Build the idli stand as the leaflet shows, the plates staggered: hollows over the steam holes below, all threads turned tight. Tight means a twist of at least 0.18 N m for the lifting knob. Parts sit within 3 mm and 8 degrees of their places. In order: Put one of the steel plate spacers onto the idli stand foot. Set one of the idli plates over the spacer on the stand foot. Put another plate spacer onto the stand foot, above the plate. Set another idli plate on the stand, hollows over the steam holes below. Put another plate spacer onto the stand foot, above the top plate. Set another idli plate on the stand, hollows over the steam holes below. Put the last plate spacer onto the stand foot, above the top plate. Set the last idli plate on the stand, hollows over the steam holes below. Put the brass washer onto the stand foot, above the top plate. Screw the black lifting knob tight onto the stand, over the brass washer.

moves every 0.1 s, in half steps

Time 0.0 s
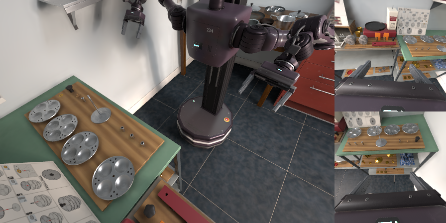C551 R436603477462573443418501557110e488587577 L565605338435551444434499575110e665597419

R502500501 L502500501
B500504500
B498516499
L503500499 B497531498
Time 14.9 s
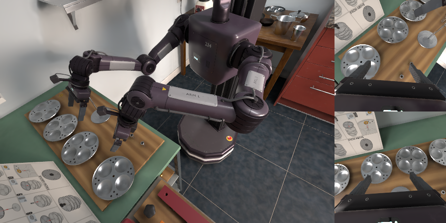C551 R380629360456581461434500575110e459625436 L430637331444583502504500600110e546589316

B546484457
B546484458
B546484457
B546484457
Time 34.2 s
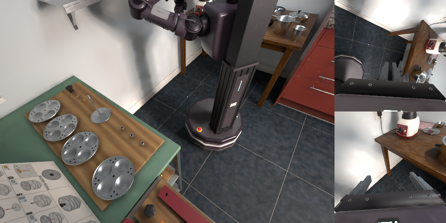C551 R559645603488557581599500515110e640658548 L517617570515585551539448576009e455570484

E652523
E656523
E652523
E639521
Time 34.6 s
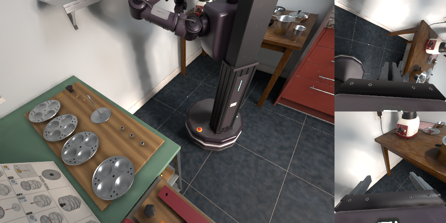C551 R559645603488557581599500515110e640658548 L517617570515585551539448576009e455570484

E618518
E591514
E558509
hold
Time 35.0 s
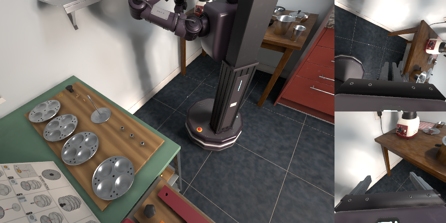C551 R559645603488557581599500515110e640658548 L517617570515585551539448576009e455570484

hold
hold
hold
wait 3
R503500499 L503500499
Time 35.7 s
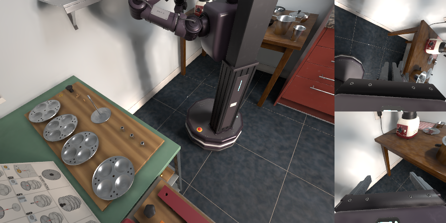C551 R559645603488557581599500515110e640658548 L517617570515585551539448576009e455570484

R503506499e499506502 L503506499e501506503
R501512498e499514502 L503512499e501514503
R501518498e497520501 L501518498e501522503
R503524499e498526499 L501524498e501526503
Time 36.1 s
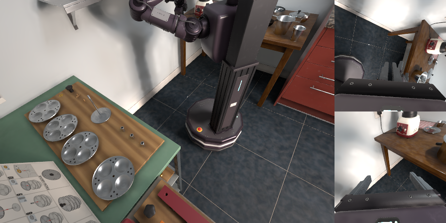C551 R559648603488557581599500515110e640660548 L517620570515585551539448576009e455573484

R503530499e500532500 L501530498e501532503
R503536499e499538502 L503534499e501538503
R501540498e499540502 L503540499e501542503
R501546498e505538504 L503546499e499544504
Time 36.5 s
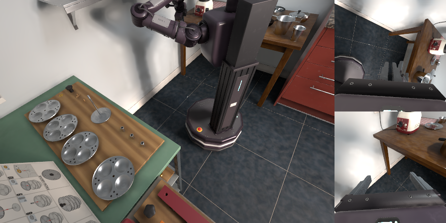C551 R559656603488557581599500515110e640668548 L517628570515585551539448576009e455581484

R503548499e507536505 L501550498e499546504
R503546499e506538502 L501546498e499544502
R501542498e501538503 L503540499e499542502
R501540498e499540502 L503538497e501540503
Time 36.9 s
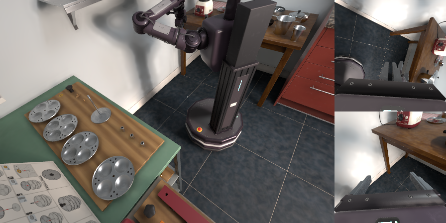C551 R560667603488557581599500515110e641677549 L517639570515585551539448576009e454591485

R503538499e498542499 L501538496e501540503
R503538499e498540499 L501538498e501540503
R501536498e497538501 L503536499e501538503
R500538500e499538502 L503538499e501540503
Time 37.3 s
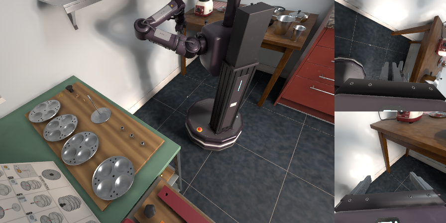C551 R560676603488557581599500515110e641686549 L517648570515585551539448576009e454600484

R501538498e499540502 L501538498e501540503
R503540499e500540500 L501540498e501542503
R503538499e500540500 L503538499e501540503
R501536498e498540499 L503536499e501540503
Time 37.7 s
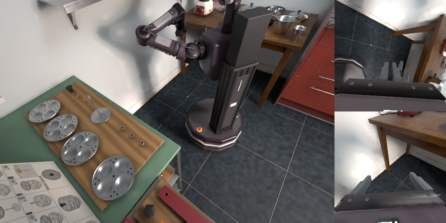C551 R560685603488557581599500515110e641695549 L517657570515585551539448576009e454609485

R501536498e497540501 L501536498e501540503
R500540500e499540502 L501540498e499542502
R502540501e500540500 L503540499e501542503
R503538499e500540500 L503538499e501540503
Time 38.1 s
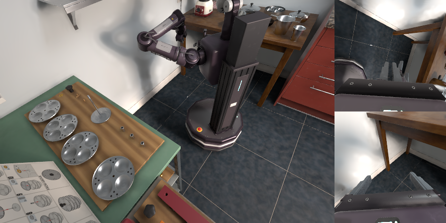C551 R560694603488557581599500515110e641704549 L517666570515585551539448576009e454618485

R501540498e502540501 L501540498e501540503
R501540498e500540500 L501540498e501540503
R503538499e498540499 L500538500e501540503
R503536499e498540499 L503536499e501538503
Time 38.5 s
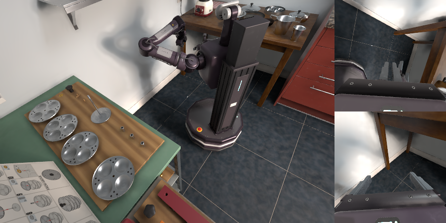C551 R560703603488557581599500515110e641713549 L517675570515585551539448576009e454627485

R501540498e501538503 L503538499e501540503
R501538498e499540502 L501538498e501540503
R500540500e500540500 L501540498e499542502
R500538500e498540499 L501538498e501540503
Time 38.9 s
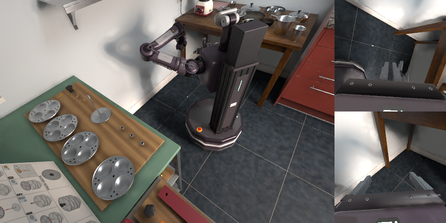C551 R559712603488557581599500515110e641722549 L517684570515585551539448576009e454636484

R503538499e500540500 L503538499e501540503
R503538499e502540501 L503538499e501540503
R501540498e500540500 L503540499e501542503
R501538498e498540499 L500538500e501540503
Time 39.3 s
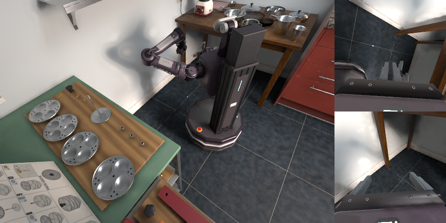C551 R560721603488557581599500515110e641731549 L517693570515585551539448576009e454645485

R500540500e500538500 L500540500e499540502
R502538501e502538501 L501538498e499540502
R503536499e500540500 L501536498e501540503
R501538498e500540500 L503538499e501540503
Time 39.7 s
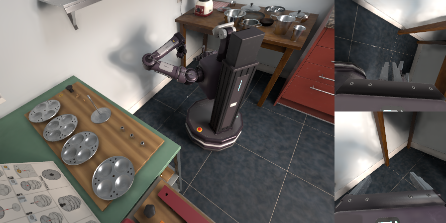C551 R560730603488557581599500515110e641740549 L517702570515585551539448576009e454654485

R501538498e500540500 L503538499e501540503
R500538500e500540500 L501538498e501540503
R500538500e498540499 L501536498e499540502
R501534498e498540499 L500534500e501538503
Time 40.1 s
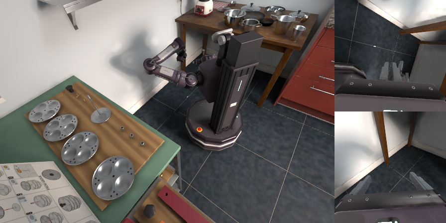C551 R559739603488557581599500515110e641749549 L517711570515585551539448576009e454663485

R503528499e494542498 L502530501e502536501
R503524499e491540496 L503524499e502530501
R500518500e494526498 L501516498e501522503
R500510500e499510502 L501510498
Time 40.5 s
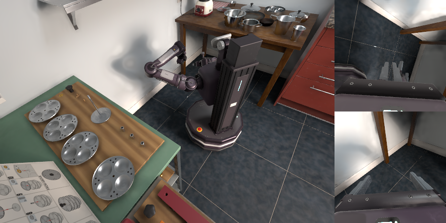C551 R560744603488557581599500515110e639757548 L517716570515585551539448576009e455669485

hold
hold
hold
hold
L503514503499496497531
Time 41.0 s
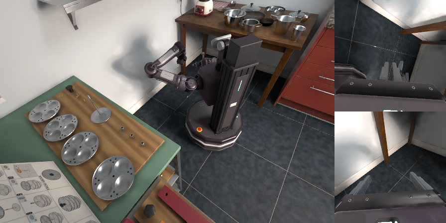C551 R560745603488557581599500515110e640757548 L517717570515585551539448576009e455670485

L505532508498490495500
L508556514495484490500
L509576516495478485500
L510588519494474483500
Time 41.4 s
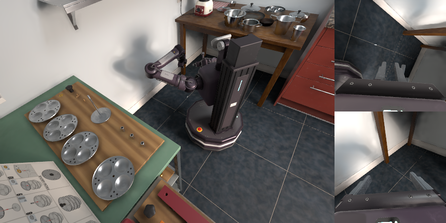C551 R560745603488557581599500515110e640757548 L518729573515585550526448581030e454674489

L513592522492474482500e499528530
L512594524494472483500
L511594521494472483500
L511594521492472482500
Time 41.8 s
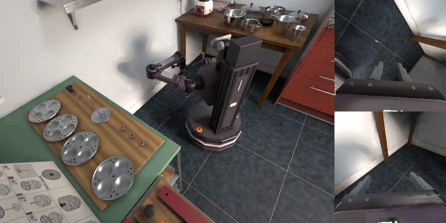C551 R560745603488557581599500515110e640758548 L521750578517586548500451587040e455682496

L513592522492472482500
L511594521495472481500e506542528
L510594523495472481500
L510594523494472483500
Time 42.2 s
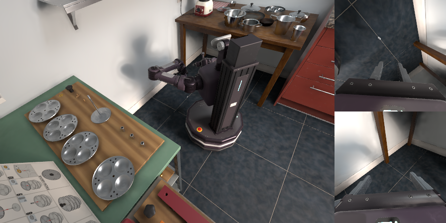C551 R560745603488557581599500515110e639758548 L523772584519586546475459587040e456691503

L513594522494472483500
L512592524494474483500
L510594523495474481500e521552528
L510594523495472481500
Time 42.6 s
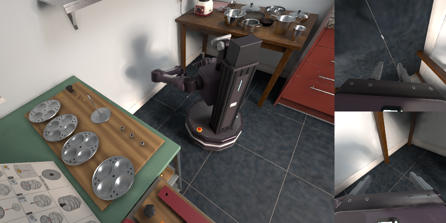C551 R560745603488557581599500515110e640758548 L525791588521587546454467583040e460703510

L510592523492472482500
L512592524492472482500
L511592526495472481500
L510592523495472481500e539560522
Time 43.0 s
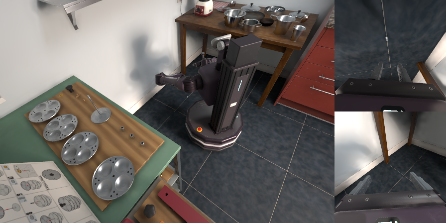C551 R560745603488557581599500515110e640757548 L528815594524586545431482570040e467718514

L510592523494472483500
L511592526494474483500
L510590523494476483500
L507584516496482488500
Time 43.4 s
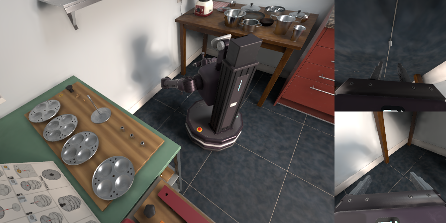C551 R560745603488557581599500515110e640758548 L530834599526585545418495557040e478731518

L505576510498488493500
L502558505500494496500
L499538502e531520508
L499518502
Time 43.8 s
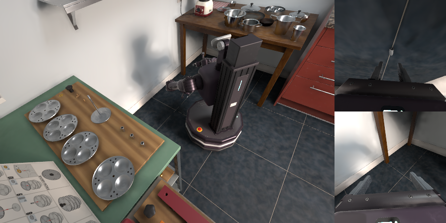C551 R560745603488557581599500515110e640758548 L531850600527585546414500551040e487740519

hold
hold
hold
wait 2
L497498501
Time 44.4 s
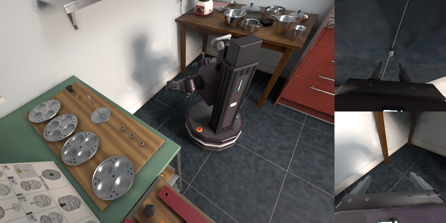C551 R560745603488557581599500515110e640757548 L531851601527585546414500551040e488740519

hold
hold
hold
L503516503
L503534503
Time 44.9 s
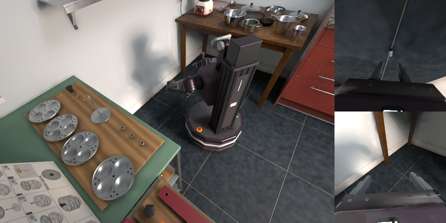C551 R560745603488557581599500515110e640757548 L531852601527585546414500551040e490741519

L504546501500502500500
L501548503
L502540501
L501528498
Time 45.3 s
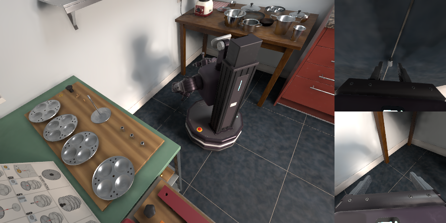C551 R560745603488557581599500515110e640758548 L532862602528585545414500552040e501747520

L499514497
hold
hold
L500498500500500500469
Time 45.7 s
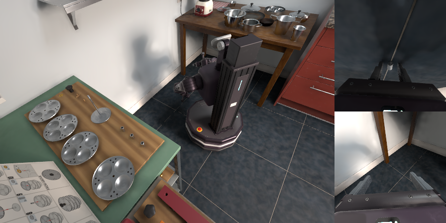C551 R560745603488557581599500515110e640757548 L532864602527585545414500552040e504749520

hold
hold
hold
hold
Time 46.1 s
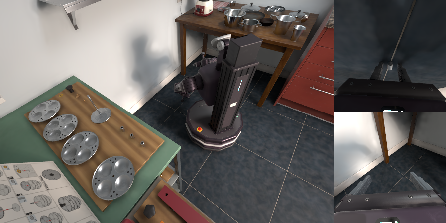C551 R560745603488557581599500515110e640757548 L532864602527585545414500552032e505749520

hold
hold
hold
hold
L501498498500500500494
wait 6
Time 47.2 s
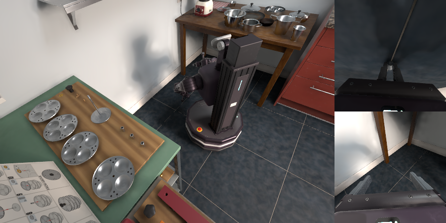C551 R560745603488557581599500515110e640757548 L532864602527585545414500552014e505749520

L500482500
L500464500501500503500
L498444499503506503500
L498430495507514505500e427454500
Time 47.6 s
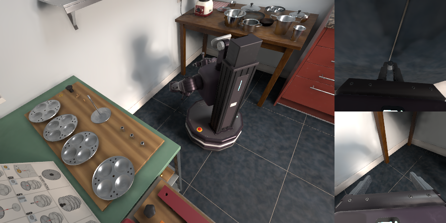C551 R560745603488557581599500515110e640757548 L531855601527585546416497554014e495745520

L497432492510522508500
L496442488513526511500
L496444488514530514500
L494446487514530514500
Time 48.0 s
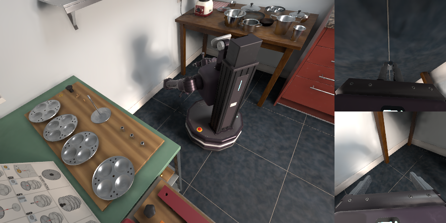C551 R560745603488557581599500515110e640757548 L531842599529583548430484569014e481734519

L494448487514530514500
L496446488514530514500
L496446488514530514500e470456499
L494448487514530514500e471454497
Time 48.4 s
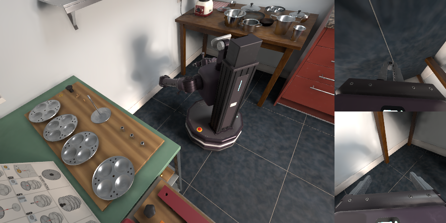C551 R560745603488557581599500515110e640757548 L529831596531581550450469581014e473725517

L494446487516530515500e472458494
L497446486516530515500
L496446488514528514500
L494446487514528514500
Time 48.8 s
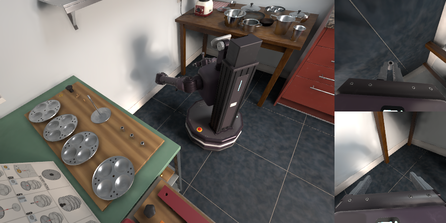C551 R560745603488557581599500515110e639758548 L528819593534578552473455585014e467715515

L494446487516530515500e476474478
L496446488518528515500e476476473
L494446487516528515500e479472477
L494446487515528517500e480464479
